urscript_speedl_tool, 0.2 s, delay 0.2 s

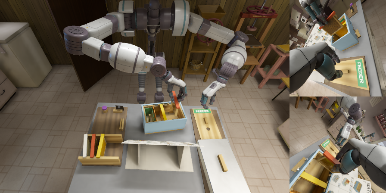R 190 705 639, 3 96 -28, 99 1 14, 14, tips 22 41 154, 30 76 155, 6 75 154. L 429 803 674, 14 97 -22, 88 -2 48, 31, tips 21 -32 153, 30 -84 155, 6 -84 154. Base. Camera 954, 0 73 68, 100 0 0

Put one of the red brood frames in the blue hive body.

speedl(in_tool([0.004, 0.004, 0.006, 0.00, 0.00, 0.00]), a=5) # right
rq_move(255) # right
set_thumb([0.000, 0.000, 0.000]) # right
set_index([0.000, 0.000, 0.000]) # right
set_middle([0.000, 0.000, 0.000]) # right
speedl(in_tool([0.000, 0.000, 0.000, 0.00, 0.00, 0.00]), a=5) # left
rq_move(189) # left
set_thumb([0.000, 0.000, 0.000]) # left
set_index([0.000, 0.000, 0.000]) # left
set_middle([0.000, 0.000, 0.000]) # left
set_base([0.000, 0.000, 0.00])
